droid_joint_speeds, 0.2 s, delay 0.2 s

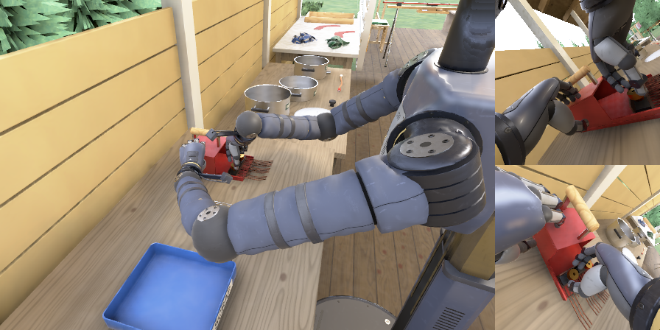R joints 44 15 -54 96 4 -114 90, 554 -118 50, 2 -2 -100, 67 -74 3, 33, tips 15 23 124, 24 71 125, 6 71 125, -10 40 66, -21 39 60. L joints 64 21 -91 64 22 19 46, 651 -67 67, 35 -63 -69, -32 61 -72, 48, tips 15 -15 124, 22 -78 125, 5 -79 125, -12 -79 122, -28 -81 109. Torso joints 736. Base. Camera 157 630 628, 35 -74 -57, -91 -42 0

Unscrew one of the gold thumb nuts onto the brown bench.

[0.00, 0.00, 0.00, -0.01, 0.00, 0.01, 0.00, 0.66, 0.000, 0.000, 0.000, 0.000, 0.000, 0.000, 0.000, 0.000, 0.000, 0.000, 0.000, 0.000, 0.000, 0.000, 0.000, 0.00, -0.01, 0.00, -0.01, 0.00, 0.01, 0.00, 0.65, 0.000, 0.000, 0.000, -0.005, 0.004, 0.000, 0.000, 0.000, 0.000, 0.000, 0.000, 0.000, 0.000, 0.000, 0.000, 0.000, 0.000, 0.000, 0.00]
